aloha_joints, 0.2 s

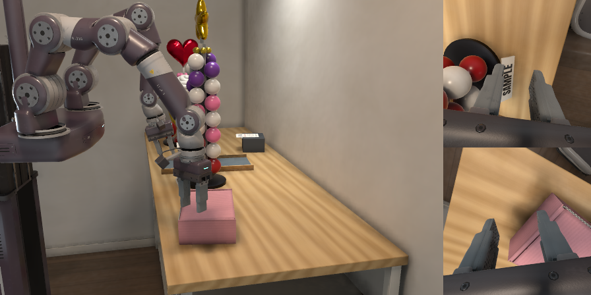R joints 12 21 60 65 0 34 -58, 455 -272 147, 0 0 -100, -72 69 0, 50. L joints 4 22 36 126 1 -19 90, 344 209 147, 25 3 -97, -96 -9 -25, 34. Torso joints 792. Base. Camera 501 -1323 572, 3 97 -25, 100 -3 -1
[0.070, 0.383, 0.636, 2.198, 0.023, -0.332, 1.571, 0.36, 0.203, 0.364, 1.042, 1.135, -0.005, 0.596, -1.007, 0.53, 0.792, 0.000, 0.000, 0.000]

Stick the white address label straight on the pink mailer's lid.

[0.069, 0.382, 0.637, 2.200, 0.021, -0.333, 1.572, 0.36, 0.204, 0.363, 1.043, 1.136, -0.006, 0.595, -1.006, 0.53, 0.792, -0.001, 0.050, 0.025]
